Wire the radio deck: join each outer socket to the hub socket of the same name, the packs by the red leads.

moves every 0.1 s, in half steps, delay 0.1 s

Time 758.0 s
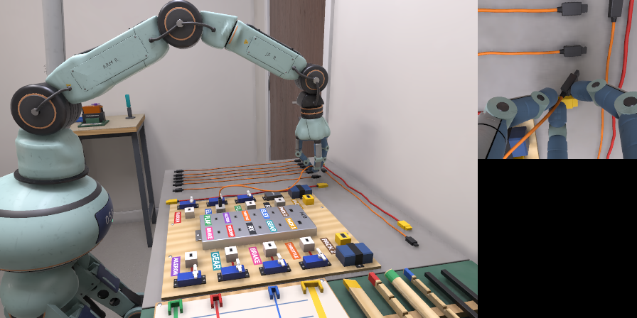C518 R551576469508599506592495461011t500492647i520512647m492505647e466481455

hold
Ri490494500
Ri491495499
Ri488494497
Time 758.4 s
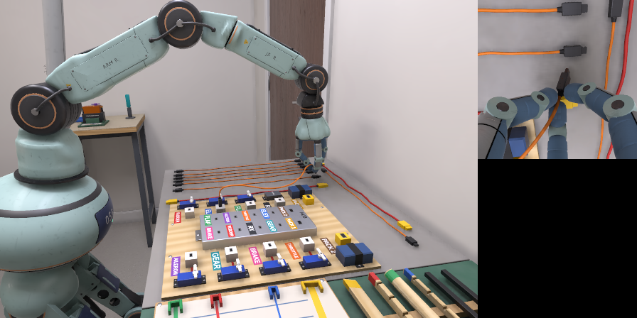C518 R551576469508599506592495461006t500491647i513507648m492505647e466481455

Ri491495497
hold
Ri493496494
Rt500502499i493497494
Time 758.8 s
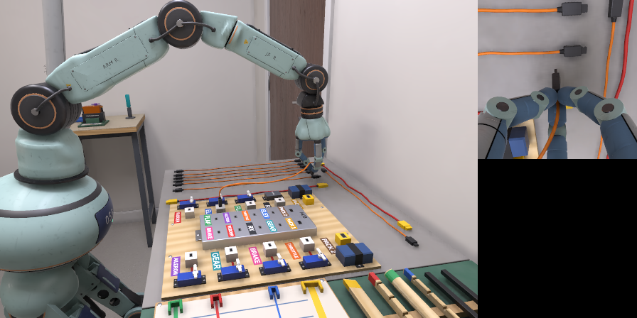C518 R551576469508599506592495461002t500491647i508504648m492504647e466481455

Rt500503499i494498495
Ri493496494
hold
hold
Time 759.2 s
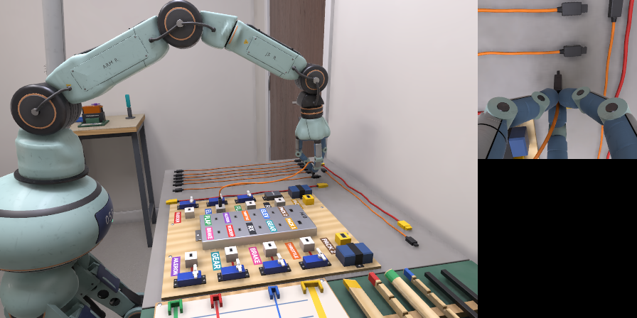C518 R551576469508599506592495461001t500493646i507506647m492505647e466481455

R495470491500496500500
R489440480498494499500
R479422461498492499500
R468420446496488500500
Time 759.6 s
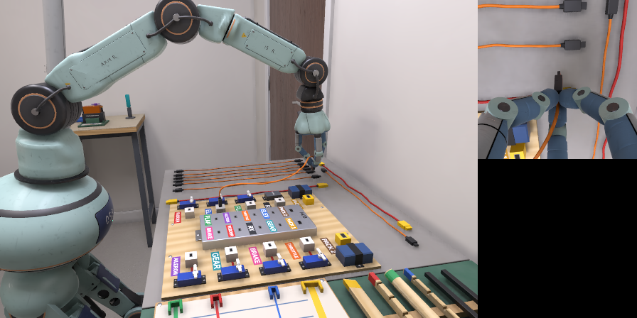C518 R549570467509599506593494463001t500493646i507506646m492505647e464477454

R459436432493484501500
R453454419492482503500
R448474410492480503500
R445492407492480503500
